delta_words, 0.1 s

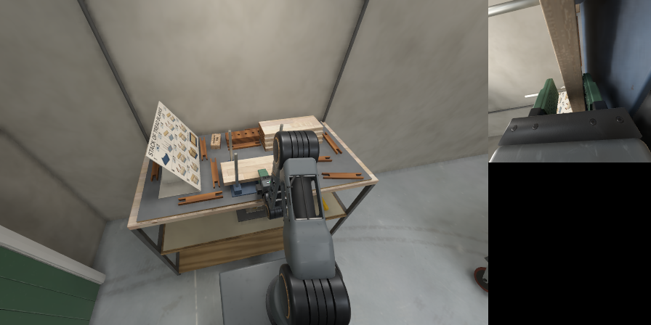R 84 654 552, -21 6 98, 2 100 -6, 44. Base. Head -12 46. Camera 727, 0 72 70, 100 0 0

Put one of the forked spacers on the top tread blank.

R right 1 near 6 B500500500
